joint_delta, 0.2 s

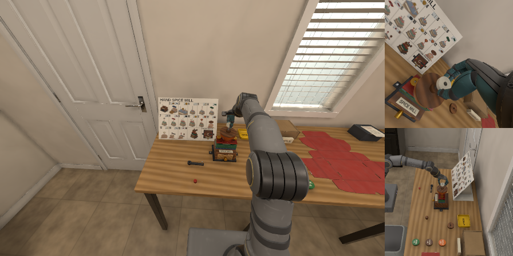R joints -13 19 -20 79 12 46 -9, 592 -4 244, 0 -1 -100, 100 0 0, 28, tips 13 17 105, 20 57 105, 5 57 105. Torso joints 538. Base. Camera 25 164 662, 78 5 -63, 6 -100 0

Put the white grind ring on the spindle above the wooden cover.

R499500501515501485499485t501514497i499492498m500493498 B500500500
